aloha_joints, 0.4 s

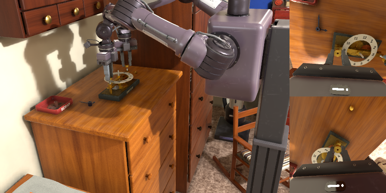R joints 121 11 -132 70 -68 40 -165, 598 -129 110, 0 0 -100, -76 -65 0, 23. L joints 117 4 -121 65 -75 36 158, 583 48 109, 0 0 -100, 16 -99 0, 23. Torso joints 763. Base. Camera -125 1020 574, 43 -79 -43, -89 -46 -4
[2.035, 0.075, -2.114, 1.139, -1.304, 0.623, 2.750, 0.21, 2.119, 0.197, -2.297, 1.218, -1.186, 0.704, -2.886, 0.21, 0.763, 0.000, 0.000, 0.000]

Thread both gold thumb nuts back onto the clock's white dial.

[2.024, 0.077, -2.113, 1.144, -1.297, 0.612, 2.756, 0.09, 2.112, 0.199, -2.299, 1.218, -1.180, 0.698, -2.885, 0.09, 0.763, 0.000, 0.000, 0.000]
